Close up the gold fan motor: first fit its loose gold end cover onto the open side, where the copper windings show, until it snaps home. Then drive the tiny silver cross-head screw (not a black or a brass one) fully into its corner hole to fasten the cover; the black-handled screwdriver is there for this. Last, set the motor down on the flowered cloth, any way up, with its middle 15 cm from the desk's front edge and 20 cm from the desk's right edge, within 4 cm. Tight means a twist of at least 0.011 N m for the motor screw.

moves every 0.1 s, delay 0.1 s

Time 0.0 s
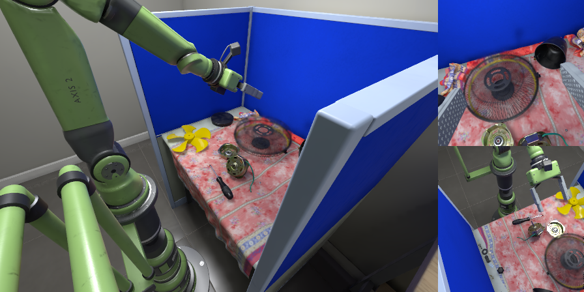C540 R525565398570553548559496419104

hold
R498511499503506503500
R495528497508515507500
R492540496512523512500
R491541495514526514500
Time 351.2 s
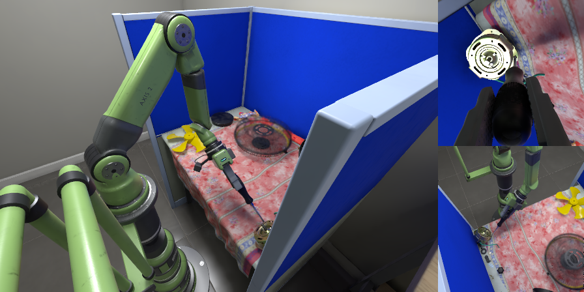C540 R518628342551569449485566574031

R501503499511513491500
R500502499509510493500
R500501499504505497500
hold
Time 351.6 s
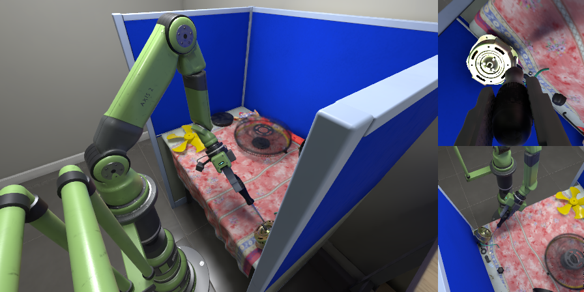C540 R519629342551570451502556582031

hold
hold
R500502499504506497500
R501502500510512493500
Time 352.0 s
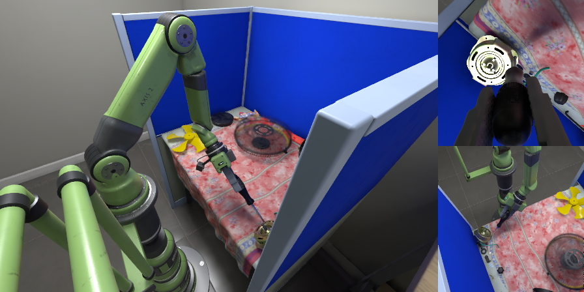C540 R519629342551570451503556583031

R501502500517521487500
R501502501523528482500
R501502501528534478500
R501502501529535477500
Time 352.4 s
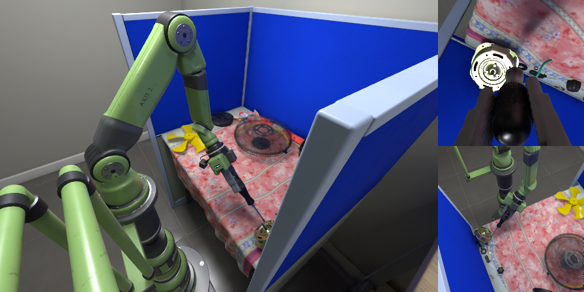C540 R519629343551572453531536588031

R501501500520525484500
R500501500509512493500
R500501499
hold
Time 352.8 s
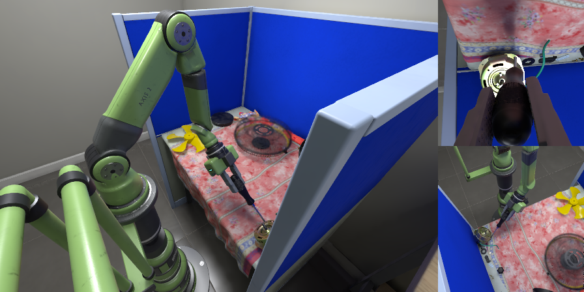C540 R520630343552573457563501578031

hold
R498498501
R495495503497499502500
R492490505487486510500
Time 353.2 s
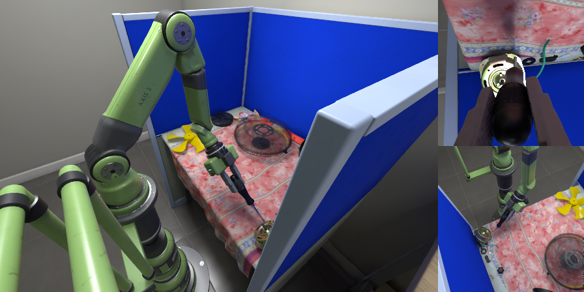C540 R519629344552574456563501577031

R491488506476472519500
R491487505469462526500
R493489504469463526500
R496493502479475517500
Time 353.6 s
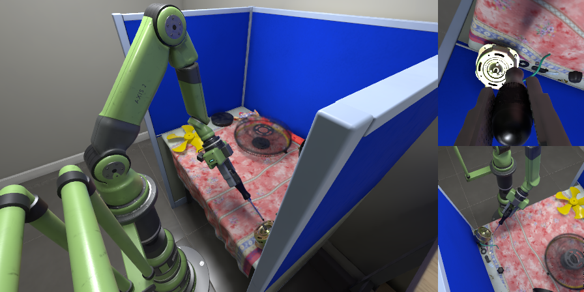C540 R516625346550572452526540588031

R498497501491489507500
hold
hold
hold
R503496507502507499500
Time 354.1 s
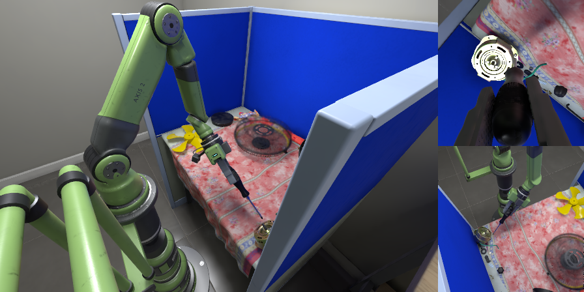C540 R515624346551571451508553584031

R505492514504516499500
R509488521506526498500
R512486525507533498500
R517484527509540497500
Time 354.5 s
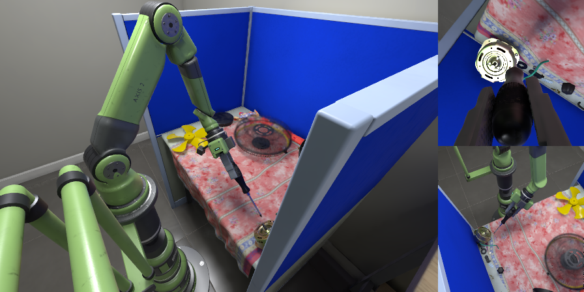C540 R516621350542572445524549584031

R521484527511545497500
R526485523512550496500
R530487519513553496500
R533490512514555496500
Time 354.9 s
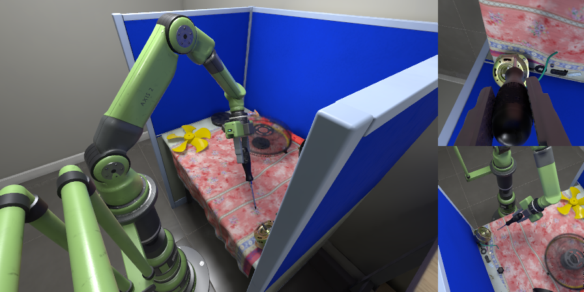C540 R524615361509580440570537561031

R533493504514556496500
R531496496513556496500
R526500490512555496500
R520504484512552496500
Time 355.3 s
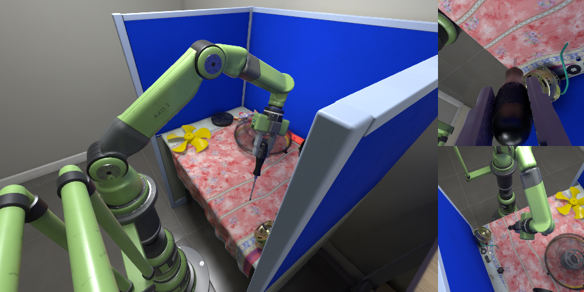C540 R536612363474589463596528500031

R515507480511548496500
R510508479510543497500
R506509480509538497500
R503509484507531498500
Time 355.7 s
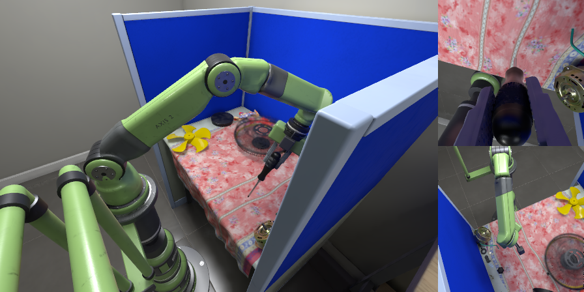C540 R543615356465594499578528444031

R500507488505523498500
R500504493503513499500
hold
hold
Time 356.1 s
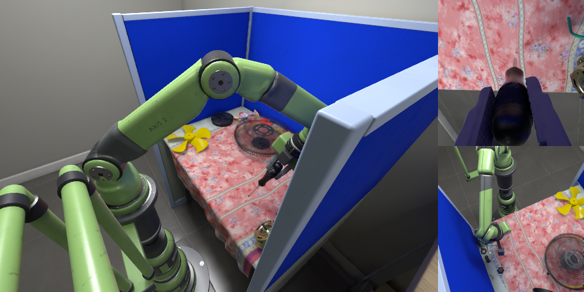C540 R544617351470594518556532423031

hold
R491495503505493497500
R483491507511486493500
R473488512517481490500
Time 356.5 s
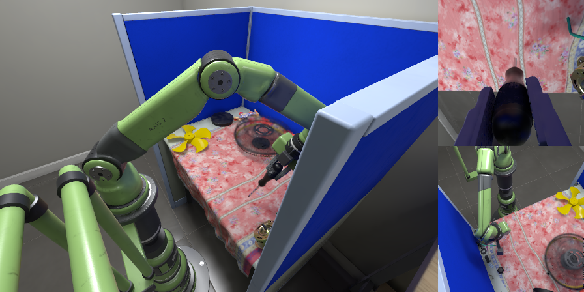C540 R543617351471594519558533425031

R467490518519478489500
R460494523521476488500
R455498528522474487500
R453504532523473487500
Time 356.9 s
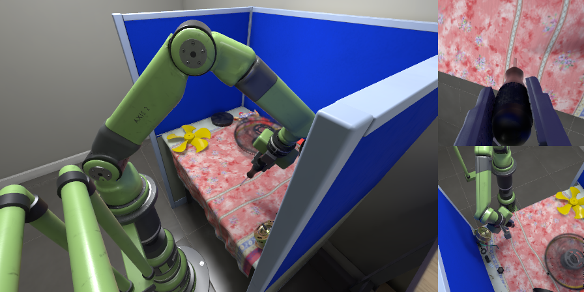C540 R530613358477591534581537454031

R452509534524472486500
R455515533524472486500
R460520530523473486500
R468525526522474488500
